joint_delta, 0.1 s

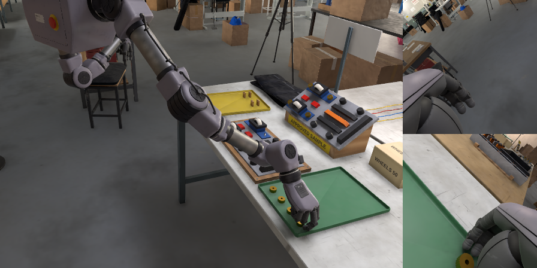R joints -9 49 45 18 -48 94, 186 -814 24, 0 0 -100, -25 -97 0, 30, tips 15 24 124, 22 69 125, 5 69 125, -11 40 66, -27 38 60. L joints 3 -8 119 -29 -89 28, 442 302 217, 0 0 -100, -79 -61 0, 60, tips 15 -9 124, 24 -84 125, 5 -84 125, -11 -40 66, -27 -38 60. Torso joints 597. Base. Camera -609 -1061 773, 67 55 -50, 64 -76 2

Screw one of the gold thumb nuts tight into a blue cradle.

R516492477491510492493t500504500i500496500m500495500r500500499l500500499 L500500500501500500499t500500500i500500500m500500500r500500499l500500500 B500500500
